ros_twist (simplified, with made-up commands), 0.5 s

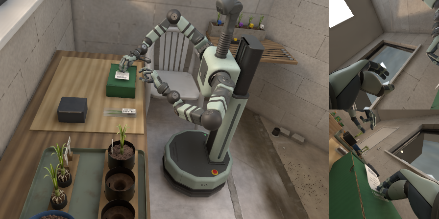R 590 -23 92, 40 52 -75, 45 61 66, 0, tips 11 40 102, 18 40 105, 3 42 105, -10 38 102. L 495 159 185, 92 -34 -19, -9 30 -95, 22, tips 13 -22 105, 20 -56 105, 5 -57 105, -8 -34 56. Base. Camera 555 1327 903, -14 -77 -62, -99 7 13

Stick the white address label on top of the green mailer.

right_twist: {linear: {x: 0.006, y: 0.073, z: 0.001}, angular: {x: 0.00, y: 0.00, z: 0.00}}
right_gripper: {position: 0.000}
right_thumb: {thumb_x: 0.000, thumb_y: 0.000, thumb_z: 0.000}
right_index: {index_x: 0.000, index_y: 0.000, index_z: 0.000}
right_middle: {middle_x: 0.000, middle_y: 0.000, middle_z: 0.000}
right_ring: {ring_x: 0.000, ring_y: 0.000, ring_z: 0.000}
left_twist: {linear: {x: 0.000, y: -0.001, z: 0.000}, angular: {x: 0.00, y: 0.00, z: 0.00}}
left_gripper: {position: 0.021}
left_thumb: {thumb_x: 0.000, thumb_y: 0.000, thumb_z: 0.000}
left_index: {index_x: 0.000, index_y: 0.000, index_z: 0.000}
left_middle: {middle_x: 0.000, middle_y: 0.000, middle_z: 0.000}
left_ring: {ring_x: 0.000, ring_y: 0.000, ring_z: 0.000}
cmd_vel: {linear: {x: 0.000, y: 0.000}, angular: {z: 0.000}}
